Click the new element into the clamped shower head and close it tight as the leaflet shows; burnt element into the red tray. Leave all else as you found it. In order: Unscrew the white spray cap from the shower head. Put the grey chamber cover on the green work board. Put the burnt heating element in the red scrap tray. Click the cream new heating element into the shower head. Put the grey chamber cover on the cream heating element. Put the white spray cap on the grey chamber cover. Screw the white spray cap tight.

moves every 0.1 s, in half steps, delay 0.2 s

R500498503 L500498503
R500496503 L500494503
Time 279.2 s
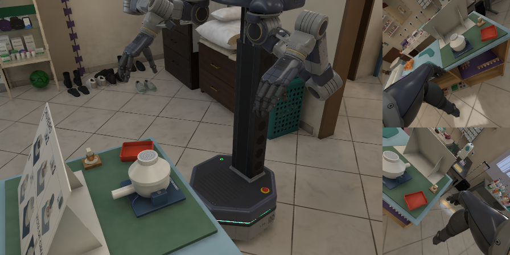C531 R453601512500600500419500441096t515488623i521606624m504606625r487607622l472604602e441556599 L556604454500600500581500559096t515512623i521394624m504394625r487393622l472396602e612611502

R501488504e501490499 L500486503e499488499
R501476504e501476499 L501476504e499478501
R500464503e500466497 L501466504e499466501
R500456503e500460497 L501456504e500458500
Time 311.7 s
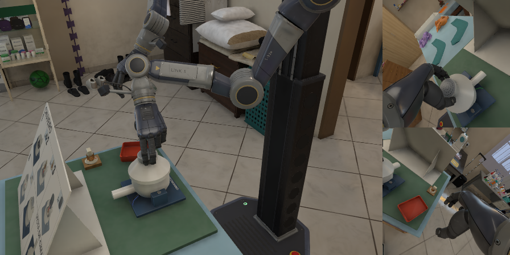C531 R447611500500600500412500453068t515506624i524588626m506588625r490540566l479539559e466532587 L467627427499600500455500589048t517486625i524423626m507423626r490457556l478459551e532588454

L504496502500456500500e460464511
Lt500476495i498512498m500514496
Lt501471494i498513498m499515496
Lt502469493i498514497m499516495
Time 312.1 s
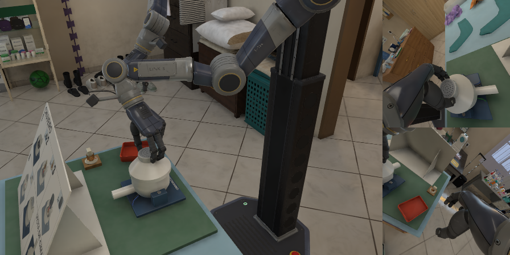C531 R447611500500600500412500453068t515506624i524588626m506588625r490540566l479539559e466532587 L467626428500600500426500567048t515487624i524424625m507423626r490457556l478459551e524581456

hold
hold
L503476499500506500500e498494526
L503454499500512500500e499490545
L506446497500518500500t502471494e503492542
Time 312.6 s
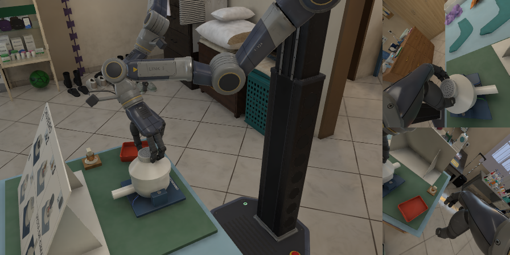C531 R447612500500600500412500453068t515506624i524588626m506588625r490540566l479539559e466533587 L467625428500600500428500569048t515486624i524424625m506423625r490457556l478459551e524581458

L511446488500524500500e510498532
L518462475500544500500t502473494i499513498m500515496e529516531
L526482459500564500500e554538522
L535494446498576499500e573556495
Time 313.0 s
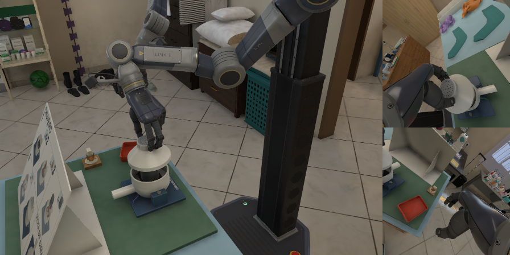C531 R447611500500600500412500453068t515506624i524588626m506588625r490540566l479539559e466532587 L468614425500600501445499583048t515487624i524424625m506423625r490457556l478459551e528581467

L538498441498582499500t502474495i498512498m500514496
L537500438500586500500t502475496
L538500437500586500500i498511498
L538500437499586502500t502476496m500513497
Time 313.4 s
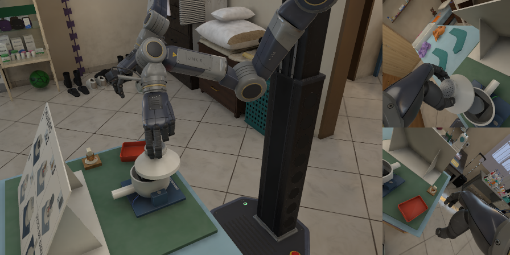C531 R447611500500600500412500453068t515506624i524588626m506588625r490540566l479539559e466533587 L476614413500600501503499600048t515487624i524424625m506423625r490457556l478459551e545594462

R502500496 L537500438499584502500t502474495
R508500477 L538500441500582500500t502473495i499512498m500514497
R514500453 L537500443500582500500t502472494i499513498m500515496
R520504429e459530428 L536502440500582500500
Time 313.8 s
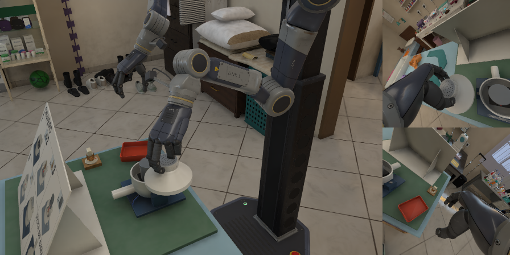C531 R448611498500600500412500453068t515506624i524588626m506588625r490540566l479539559e465534585 L484614399501600500563499578048t515487624i523424625m506423626r490457556l478459551e559600454

R524504413e455532410 L536502440500582500500t502473495
R526504403e459534399 L535500439502582501500
R528504400e467534392 L534498441501580503500t502474495i498512498m500514496
R530504401e477532390 L530498452499566502500
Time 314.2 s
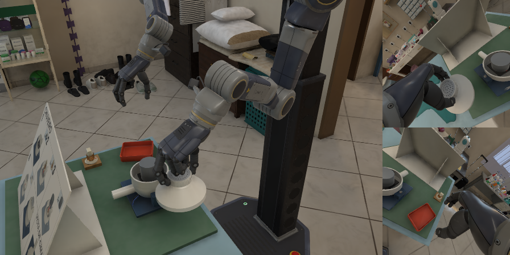C531 R452612480500600500412500453068t515506624i524588626m506588625r490540566l479539559e456541567 L492614386501600501596499527048t515487624i524424626m506423626r490457556l478459551e553598447

R530504401e486526391 L523498469497548501500t502475495
R530504401e495522391 L513498484500528500500
R529506402e503518393 L506498497500510500500
R526516405e511518397
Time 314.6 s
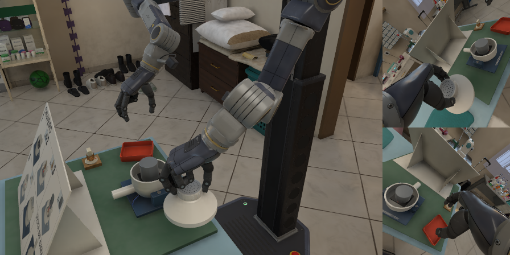C531 R459614457500600500412500453068t515506624i524588626m506588625r490540566l479539559e453547542 L496614378500600500599500489048t515487624i523424626m506423626r490457556l478459551e545594437

R525528407e521522405 L501498503
R524542416e528526413
R521556427e533528425
R515554447
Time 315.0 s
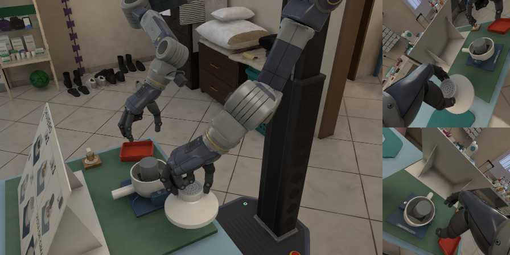C531 R465620437500600501412501453068t515506624i524588626m506588625r490540566l479539559e458551520 L497614378500600500599500489048t515487624i523424626m506423626r490457556l478459551e544594437

R508540468
R503522486
hold
R501500503
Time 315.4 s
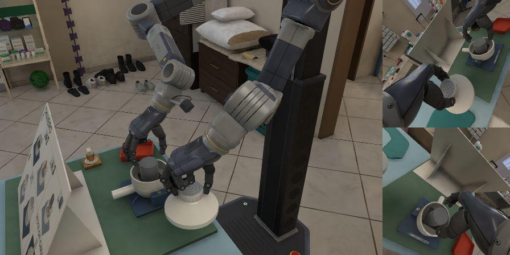C531 R467629428500600501412500453068t515506624i524588626m506588625r490540566l479539559e463556512 L497614378500600500599500489048t515487624i523424626m506423626r490457556l478459551e545594437

hold
hold
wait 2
R500498504 L500498504
hold
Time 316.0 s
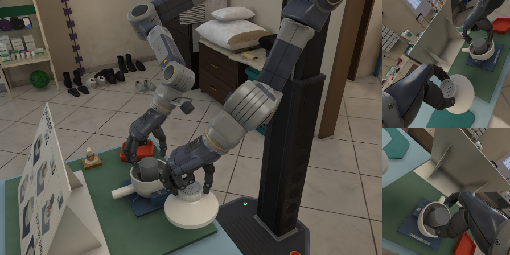C531 R467630428500600500412500453068t515506624i524588626m506588625r490540566l479539559e463556512 L497614378500600500599500489048t515487624i523424626m506423626r490457556l478459551e545594437

Lt501474495
R501498503
hold
R499502502t500507500i500494500m501493500
R499516502t500512500i500489500m501488500
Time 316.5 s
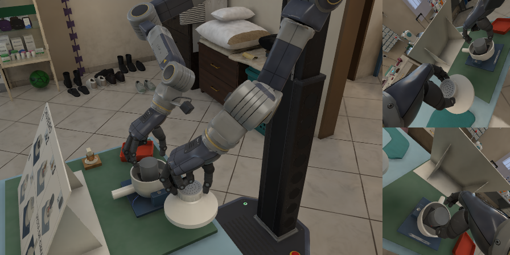C531 R467630428500600500412500453068t515506624i524588626m506588625r490540566l479539559e463556512 L496614378500600500599500489048t515487624i523424626m506423626r490457556l478459551e545594437

R499526502t500512500i500489500m500488500
R501526503t500501500i500500499m500499500
R501520503t500506499i500498499m500498499r500500499l500500499
R502510501t501515498i499494499m500494498r500500497l500500497
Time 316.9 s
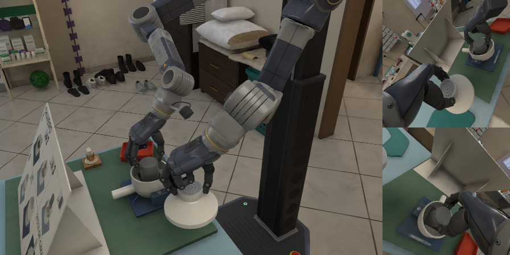C531 R466634428500600500412500453049t515515624i524579625m506578626r490540566l479539559e464558512 L496614378500600500599500489048t515487624i523424626m506423626r490457556l478459551e545594437

R502502501t501522496i499489499m500489497
Rr500500497l501501497
Rt502521496i499489499m499489498r500500497l501501498
Rr500500497l501501498
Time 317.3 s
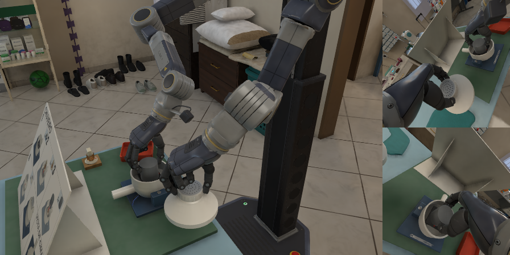C531 R466636428500600500412500453045t515518624i524578625m507577625r490540563l479540556e465559512 L496614378500600500599500489048t515487624i523424626m506423626r490457556l478459551e545594437

R501492503r500500497l500500498
R501472503r500500497l500500498e491484500
R501450503e485470499
R501436503r500501498l500501498
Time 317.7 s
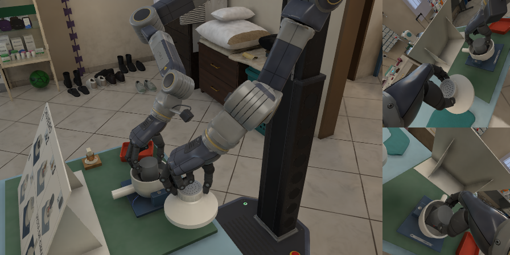C531 R466633428500600500412500453045t515517624i523577625m506577625r490540560l479540554e464558512 L496614378500600500599500489048t515487624i523424626m506423626r490457556l478459551e545594437

R492438511
R473458533
R456478554r499501499l500501499e474484558
R445496570e475488573
